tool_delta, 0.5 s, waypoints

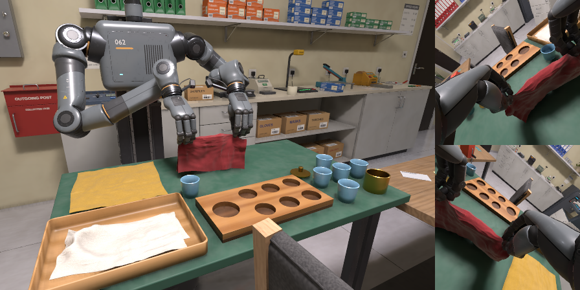R -92 251 763, 5 100 2, 47 0 -88, 0, tips 18 41 121, 24 56 124, 6 57 123, -13 54 121. L 65 251 834, -5 100 -2, -35 0 94, 0, tips 18 -43 121, 24 -57 124, 6 -56 123, -13 -54 121. Base. Camera 381, 0 34 94, 100 -1 0

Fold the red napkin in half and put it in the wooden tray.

R493527441498500500500t501503499i500498499m500500500r500500500 L508471442502500499501t500498499i500503499m500500500r500500500 B500500500
